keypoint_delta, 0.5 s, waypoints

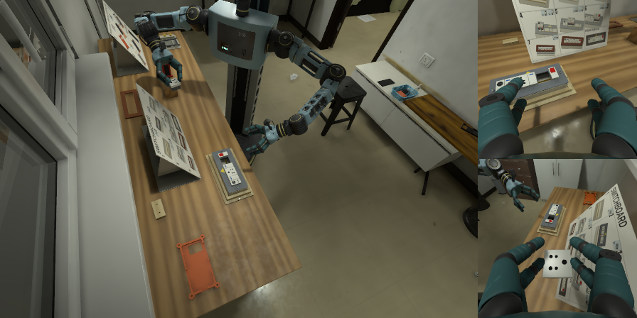R -229 634 853, 50 56 -66, -80 1 -61, 36, tips 19 -26 131, 19 26 131, -19 28 131, -19 -27 131. L 118 785 654, -84 54 -3, -4 -1 100, 99, tips 19 58 131, 19 -58 131, -19 -58 131, -19 58 131. Base. Camera 933, 7 81 58, 100 -9 0

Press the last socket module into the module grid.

R498498506504500503496500497t500500500i500501500m500473491r500526491 L498496505502501498498499506t500500500i500500500m500499500r500501500 B520520499
